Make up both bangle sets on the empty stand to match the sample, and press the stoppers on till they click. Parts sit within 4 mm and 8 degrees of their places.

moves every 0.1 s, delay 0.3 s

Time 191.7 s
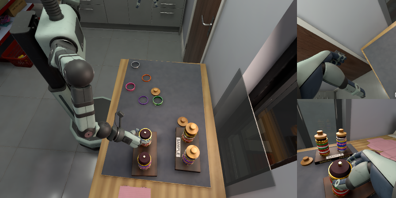C556 R494692331555567549566500425036t513506604i513572605m505537553r492535547e442603348 L497614472500600500401500483081t513510603i518411604m503411605r489410602e419571508

R498497500i500501500
R497488499t500495500i500505500
R496476501500498500500t500492500i500508500m500499504r500499504
R493469514500493500500t500490500i500510500m500499506r500498505
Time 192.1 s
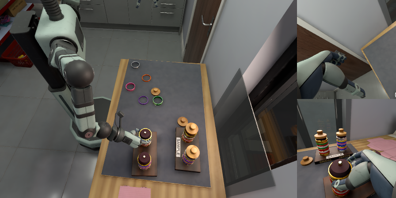C556 R494692331555567549566500425039t513504604i513574605m505537553r492535547e442603348 L497614472500600500401500483081t513510603i518411604m503411605r489410602e419571508

R492469528500488500500t500491499i500509499m500499506r500498505e495477514
R493479542500485500500m500500505r500500505e492481510
R494491552500482500500m500500504e497488508
R495500557500481500500
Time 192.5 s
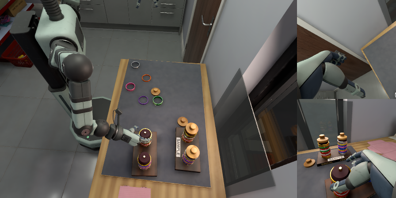C556 R492684333553567552570501428051t513496605i512582605m505536556r492534550e441597352 L497614472500600500401500483081t513510603i518411604m503411605r489410602e419571508

R496504556500481500500r500500501
R496506556500481500500e500499501
R495508556500481500500
R495510556500481500500
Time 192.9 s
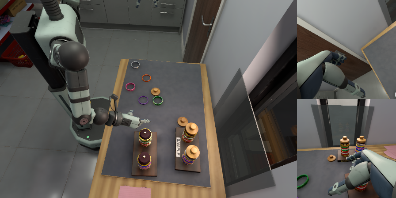C556 R490679350541567562583500444058t513491604i512587604m505536562r492534555e440591356 L497614472500600500401500483081t513510603i518411604m503411605r489410602e419571508

R495513555499481500500
R496514555500481500500
R496515555500481500500
R496515555500481500500
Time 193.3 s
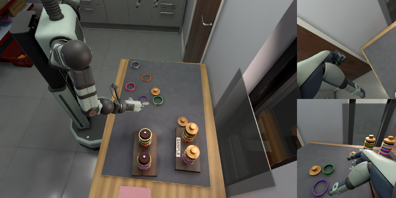C556 R487683377520567571596500472058t513491604i512587604m505536562r492534555e443592358 L497614472500600500401500483081t513510603i518411604m503411605r489410602e419571508

R495515554500482500500
R495515555500482500500
R496515556499482500500
R496515555499481499500
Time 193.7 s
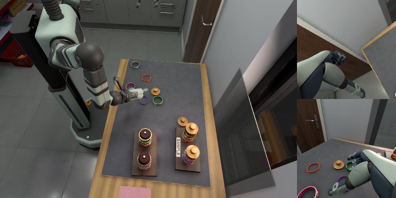C556 R485690400500567574600500500058t513491604i512587604m505536562r492534555e451597362 L497614472500600500401500483081t513510603i518411604m503411605r489410602e419571508

R496515555500481499500
R496515555500482500500
R496515556500482500500
R496515556500482500500e518516545
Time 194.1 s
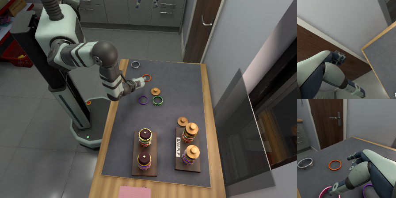C556 R483696420483568571597500523058t513491604i512587604m505536562r492534555e461603372 L497614472500600500401500483081t513510603i518411604m503411605r489410602e419571508

R495515556500482500500
R495515556499482500500
R496514553499483499500
R496511542500486499500
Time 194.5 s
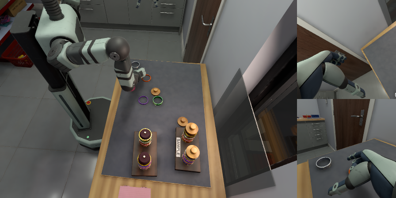C556 R480703446462568563586500551058t513491604i512587604m505536562r492534555e469610388 L497614472500600500401500483081t513510603i518411604m503411605r489410602e419571508

R497507530500490500500
R498503515
hold
R499499500
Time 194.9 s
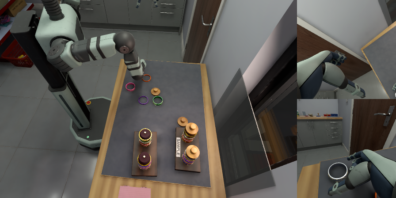C556 R478710467448568552571500571058t513491604i512587604m505536562r492534555e473617405 L497614473500600500401500483081t513510603i518411604m503411605r489410602e419571508

hold
hold
hold
R500500499
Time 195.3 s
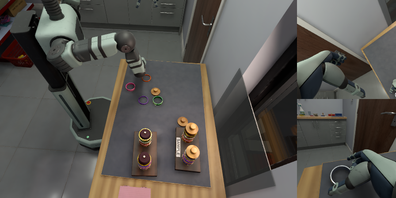C556 R477711471446568549568500574058t513491604i512587604m505536562r492534555e473618408 L497614472500600500401500483081t513510603i518411604m503411605r489410602e419571508

hold
hold
hold
hold
hold
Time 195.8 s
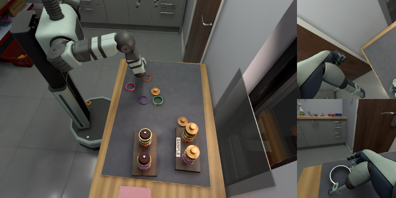C556 R478711471446568550568500573058t513491604i512587604m505536562r492534555e473619408 L497614472500600500401500483081t513510603i518411604m503411605r489410602e419571508

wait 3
R499511500t500503501i500497501
R499520500t500508501i500492501
R499516500t500511501i500489501
R499505500t500512500i500488500
Rt499511500i500490500
Rt499502500i500497500
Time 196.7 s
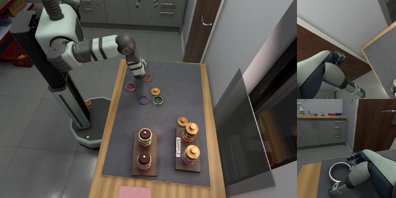C556 R478715470446568549568500573054t513494604i512584605m505536562r492534555e474623408 L497614472500600500401500483081t513510603i518411604m503411605r489410602e419571508

Rt500507500i500492500m500500498r500500499
Rt501511500i501488500m500500497r500500497
Rt501512500
R499498500t501512499i501488499m500500497
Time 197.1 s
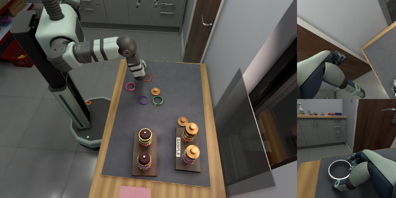C556 R478717470446568550568500573037t512505605i512573605m505536562r492534555e474624408 L497614472500600500401500483081t513510603i518411604m503411605r489410602e419571508

R499489498500501500500i501489499m500500497r500500498
R499478493500504499500r500500498
R500474477500509499500m500500497r500500498
R501475461500514500500
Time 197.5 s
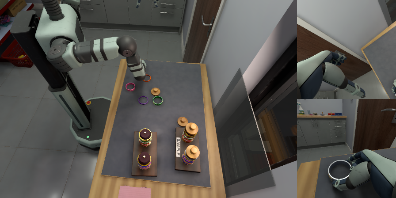C556 R478716470446568550568500573036t513506605i513571605m505536559r492534552e474624408 L497614472500600500401500483081t513510603i518411604m503411605r489410602e419571508

R502479449501516500500t501512500m500500497r500500498
R502483444500516500500
R502486444500516500500
R502486444500516500500m500501499r500501498e486487461
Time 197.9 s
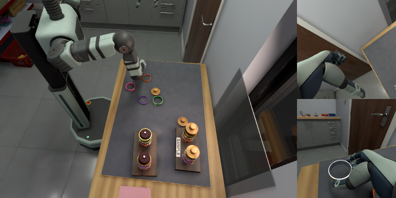C556 R479707462453569556576500565036t513506604i513571605m505536556r492534550e472614401 L497614473500600500401500483081t513510603i518411604m503411605r489410602e419571508

R501486446500516500500
R501486445500516500500
R501486445500516500500
R502485445500516501500r499501500
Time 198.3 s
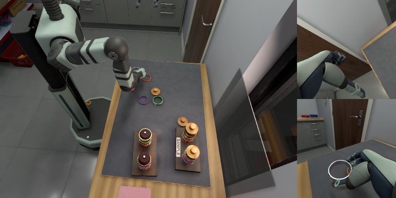C556 R481701441466568565588500547036t513506605i513571605m505536554r492534549e467607383 L497614472500600500401500483081t513510603i518411604m503411605r489410602e419571508

R502485445500516501500
R502486446500516500500
R501486446500516499500
R501486446500517500500e480491486
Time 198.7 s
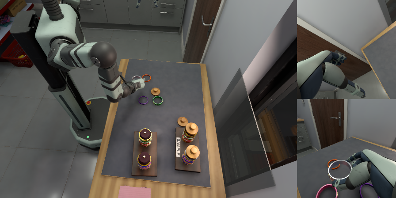C556 R483696418482568571597500525036t513506605i513571605m505537553r492535547e457601367 L497614472500600500401500483081t513510603i518411604m503411605r489410602e419571508

R502485446500517500500
R502485446500516500500
R502485446500516500500
R502486446500517500500
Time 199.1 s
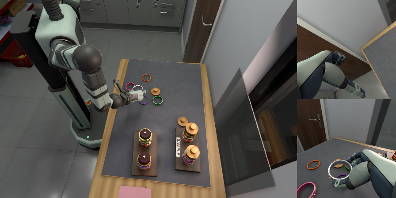C556 R485689392501568573600500498036t513506605i513571605m505537553r491536547e447596358 L497614472500600500401500483081t513510603i518411604m503411605r489410602e419571508

R502486447500517500500
R501487447500516500500
R502489447499516500500
R502491446499517499500
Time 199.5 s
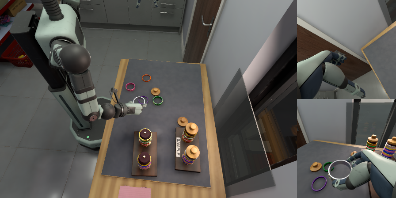C556 R487684371516568571597500477036t513506605i513571605m505537553r491536547e440593354 L497614472500600500401500483081t513510603i518411604m503411605r489410602e419571508

R502492445500517499500
R502495445500517500500e502509494
R502496445500517500500e505511494
R502498447500516500500
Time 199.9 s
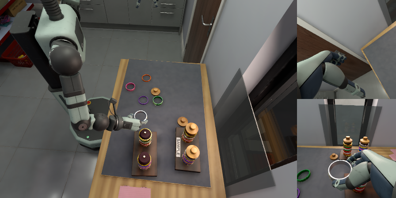C556 R489679345535568564588500452036t513506605i513571605m505537553r491536547e434592351 L497614472500600500401500483081t513510603i518411604m503411605r489410602e419571508

R503498447499516499500
R502500449499516500500
R500504463500513500500
R500508479500510500500
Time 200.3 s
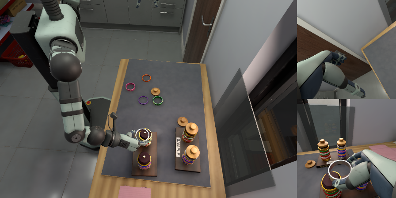C556 R491677321549568554574501433036t513506605i513571605m505537553r491536547e434596347 L497614472500600500401500483081t513510603i518411604m503411605r489410602e419571508

R500507492499506500500
hold
hold
hold
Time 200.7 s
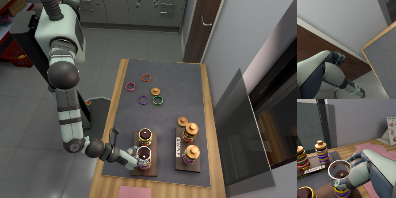C556 R493679304558568544560501420036t513506605i513571605m505537553r491536547e432600344 L497614472500600500401500483081t513510603i518411604m503411605r489410602e419571508

R498499501
hold
R498499502
hold
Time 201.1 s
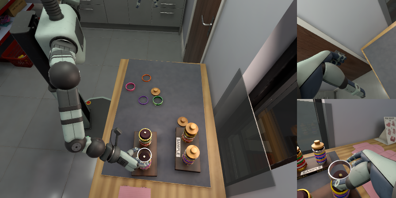C556 R493680303559569542558500419036t513506605i513571605m505537553r491536547e433600344 L497614472500600500401500483081t513510603i518411604m503411605r489410602e419571509

R498498502
hold
hold
hold
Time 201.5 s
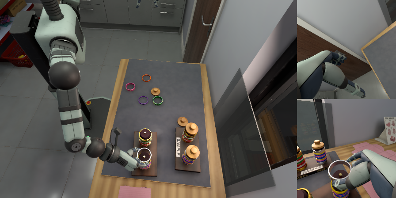C556 R493680304559569542558500419036t513506605i513571605m505537553r491536547e433600344 L497614472500600500401500483081t513510603i518411604m503411605r489410602e419571508

R499506500501500499500
R500513500
R500517500501500499500
R500517500
R499517500
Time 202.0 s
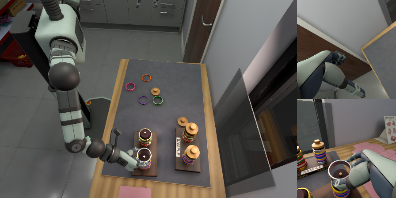C556 R493682304560568543558500419036t513506605i513571605m505537553r491536547e433601343 L497614472500600500401500483081t513510603i518411604m503411605r489410602e419571508

R498516501
R498510501
hold
R499499501
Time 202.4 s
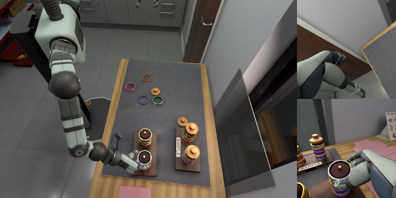C556 R493690303560567543558501419036t513505605i513571605m505537553r491536547e432607340 L497614472500600500401500483081t513510603i518411604m503411605r489410602e419571508

hold
Rt500509500i500492500
Rt500503500i500497500
R499500501t500499500i500501500
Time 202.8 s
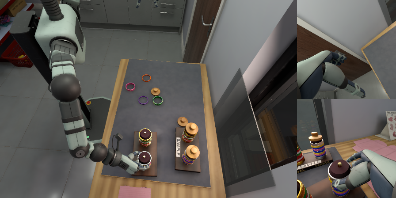C556 R493692303560567543558500419036t513505605i513571605m505537553r491536547e432609339 L497614472500600500401500483081t513510603i518411604m503411605r489410602e419571508

R499501501
Rt500499500i500501500
R498500500t500499500i500501500
R497497500t500497500i500503500
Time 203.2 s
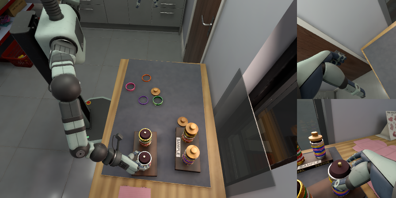C556 R493692303560567543558500419038t513504605i513572605m505537553r491536547e432609339 L497614472500600500401500483081t513510603i518411604m503411605r489410602e419571508

R496488501t500494500i500507500m500499503r500499502
R497477504500502500500t499491500i500510500m500500505r500499504
R502472519500505500500t499494500m500500505r500499504
R508471535499507501500m500500505r500499505
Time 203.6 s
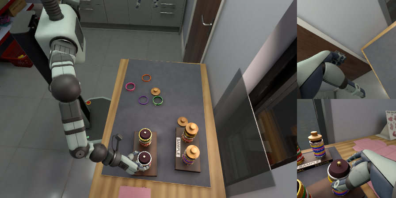C556 R493692303560567543558501419042t513502605i513575605m505537553r491536547e432609338 L497614472500600500401500483081t513510603i518411604m503411605r489410602e419571508

R513475546499508501500m500500505r501499504
R516480551499509501500r501499503
R518485551500510502500m500500502r500500502
R520489550500510502500
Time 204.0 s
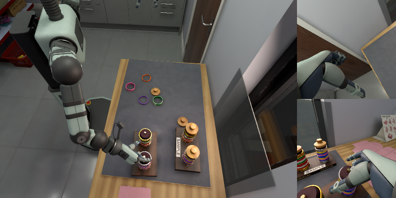C556 R495681312563568538552500414053t512495605i512584605m505537559r491534553e435597347 L497614472500600500401500483081t513510603i518411604m503411605r489410602e419571509

R524495549500510502500
R529502547499511502500
R534510542499512502500
R537518536499512501500
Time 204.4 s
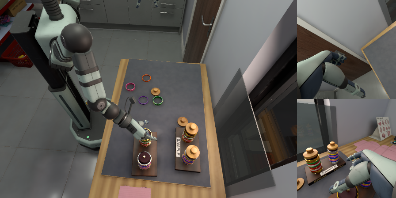C556 R503676333566570528539501408053t512495605i512584605m505537562r491534555e442584367 L497614472500600500401500483081t513510603i518411604m503411605r489410602e419571508

R539525528500511501500e535531546
R538529522500510501500
R538531519500510501500
R538531518500511501500
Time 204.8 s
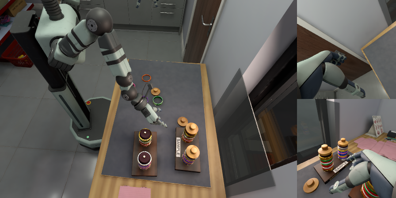C556 R516680348567572518525500403053t512495605i512584605m505537562r491534555e455586392 L497614473500600500401500483081t513510603i518411604m503411605r489410602e419571508

R537531519499510501500
R535530518499509501500
R528523515500507500500
R519516510500506500500
